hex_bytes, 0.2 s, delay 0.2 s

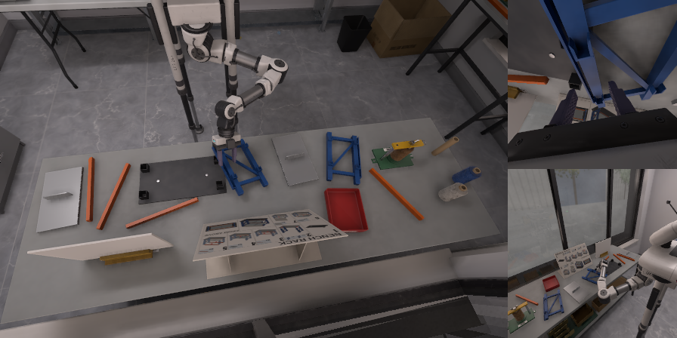R -67 893 470, 2 82 -57, 85 28 44, 54. Base. Camera 981, 5 90 44, 100 -5 0

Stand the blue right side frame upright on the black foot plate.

8477FD8A880080080081D800800800
